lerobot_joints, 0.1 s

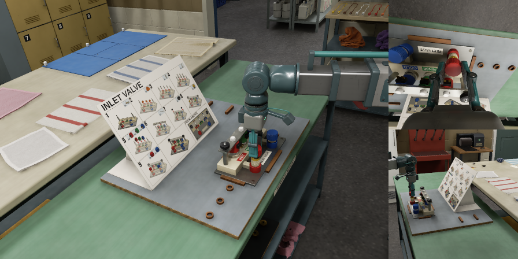R joints -19 91 60 60 0 -91 -169, 600 186 107, 0 0 -100, -14 99 0, 34. Torso joints 632. Camera 288 939 709, 48 -69 -54, -85 -52 -9
{"j1.pos": -18.7, "j2.pos": 91.3, "j3.pos": 60.1, "j4.pos": 60.1, "j5.pos": 0.0, "j6.pos": -91.2, "j7.pos": -169.2, "grip.pos": 36, "t1.pos": 631.7}

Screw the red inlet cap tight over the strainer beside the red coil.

{"j1.pos": -18.7, "j2.pos": 90.8, "j3.pos": 60.1, "j4.pos": 60.1, "j5.pos": 0.0, "j6.pos": -90.6, "j7.pos": -169.2, "grip.pos": 25, "t1.pos": 631.7}
